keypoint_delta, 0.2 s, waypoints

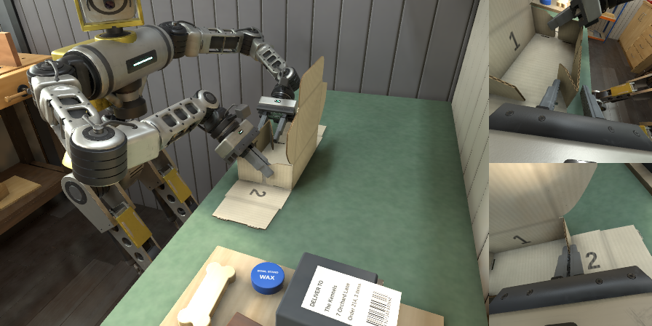R 36 447 698, 69 65 -32, -42 0 -91, 2. L 46 464 899, -36 50 -79, -91 0 41, 40. Base. Camera 492, -2 52 85, 100 4 0

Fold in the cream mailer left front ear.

R500501500500499496503499504 L504496509501501500501501500 B500500500
